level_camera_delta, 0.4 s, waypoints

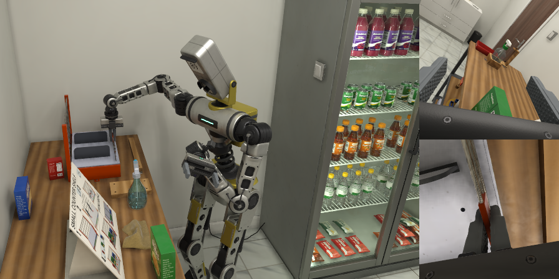R -470 891 1924, 0 100 0, 96 0 28, 6. L 5 716 1235, 16 6 -99, -90 -39 -17, 104. Base. Camera 1849, 2 41 91, 100 -4 0

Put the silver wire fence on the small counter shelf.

R500509500500500500495 L500500500 B500500500
